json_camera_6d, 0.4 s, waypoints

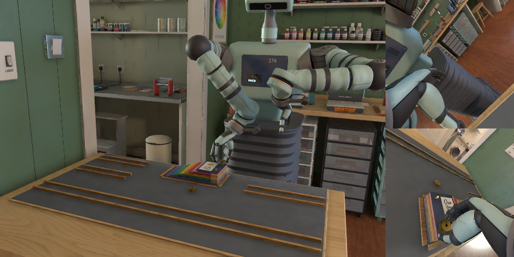R 108 117 1248, -2 97 24, -95 6 -32, 22, tips 12 20 104, 20 54 105, 6 55 105. L 317 1 1189, -5 96 28, -38 24 -89, 81, tips 13 25 94, 18 -104 95, 3 -104 96. Base. Camera 1267, 2 -97 -24
{"right": {"position": [0.108, 0.117, 1.248], "rotation": [0.322, 0.235, -0.917, -0.946, 0.063, -0.317], "gripper": 0.022, "thumb": [0.012, 0.020, 0.104], "index": [0.020, 0.054, 0.105], "middle": [0.006, 0.055, 0.105]}, "left": {"position": [0.317, 0.001, 1.189], "rotation": [0.923, 0.148, -0.354, -0.381, 0.242, -0.892], "gripper": 0.081, "thumb": [0.013, 0.025, 0.094], "index": [0.018, -0.104, 0.095], "middle": [0.003, -0.104, 0.096]}, "base": [0.000, 0.000, 0.000]}

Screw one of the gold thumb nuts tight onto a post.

{"right": {"position": [0.108, 0.118, 1.247], "rotation": [-0.430, 0.210, -0.878, -0.903, -0.123, 0.412], "gripper": 0.004, "thumb": [0.013, 0.031, 0.102], "index": [0.019, 0.051, 0.104], "middle": [0.005, 0.050, 0.103]}, "left": {"position": [0.317, 0.001, 1.189], "rotation": [0.923, 0.148, -0.354, -0.381, 0.242, -0.892], "gripper": 0.081, "thumb": [0.013, 0.025, 0.094], "index": [0.018, -0.104, 0.095], "middle": [0.003, -0.104, 0.096]}, "base": [0.000, 0.000, 0.000]}
